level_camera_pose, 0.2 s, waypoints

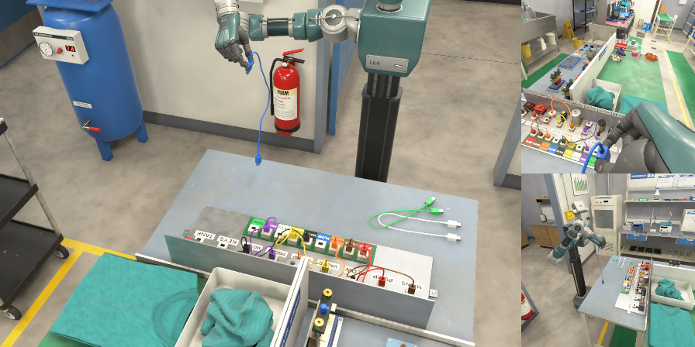R -72 707 1219, 45 87 -19, -38 -1 -92, 5, tips 15 33 124, 16 61 125, 6 45 63, -11 43 57, -22 42 52. Base. Camera 2003, -4 68 73, 100 5 0
R482677555545587481462499408005t500500500i500500500m500500500r500500500l500500500 B500500500

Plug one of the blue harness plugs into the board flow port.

R476681557542589479458498409000t501512496i502488496m500499500l500500499
